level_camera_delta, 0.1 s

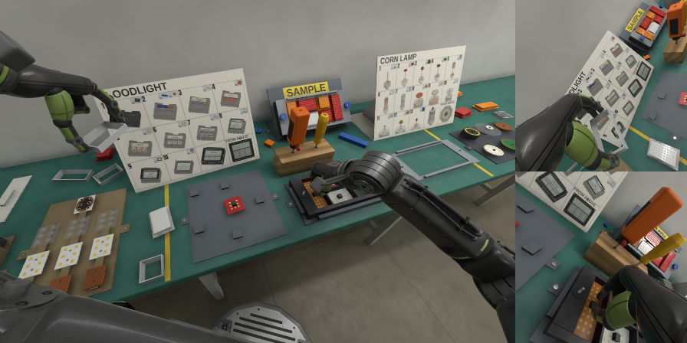R 174 466 346, 0 100 3, -28 -3 96, 5, tips 15 33 124, 15 62 126, 7 45 63, -10 43 56, -22 42 51. L -307 233 314, 0 100 -1, -21 -1 -98, 74, tips 16 -3 125, 24 -93 126, 6 -92 125, -10 -43 56, -22 -42 51. Base. Head 12 48. Camera 506, 0 74 67, 100 0 0

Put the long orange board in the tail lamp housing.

R491478499500500500521t500484500i500514500m500498504r500498504l500499503 L500500500500500500485t499490501i500502500m500508499r500501500l501501501 B500500500
